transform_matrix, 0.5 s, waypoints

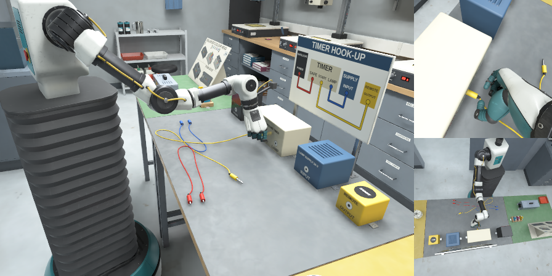R 587 -428 49, 40 34 -85, -26 -85 -46, 17, tips 17 24 107, 17 69 108, 6 44 71, -10 40 63, -21 39 56. Base. Camera -202 -1123 567, 54 71 -46, 80 -60 1
matrix: 0.880 -0.260 0.396 0.587 -0.404 -0.850 0.338 -0.428 0.249 -0.458 -0.854 0.049; gripper: 0.017; thumb: 0.017 0.024 0.107; index: 0.017 0.069 0.108; middle: 0.006 0.044 0.071; ring: -0.010 0.040 0.063; little: -0.021 0.039 0.056
base: 0.000 0.000 0.000

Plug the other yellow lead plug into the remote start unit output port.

matrix: 0.638 -0.571 0.517 0.454 -0.636 -0.769 -0.065 -0.452 0.435 -0.287 -0.854 0.082; gripper: 0.015; thumb: 0.017 0.025 0.106; middle: 0.006 0.043 0.074; ring: -0.010 0.041 0.066; little: -0.021 0.039 0.060
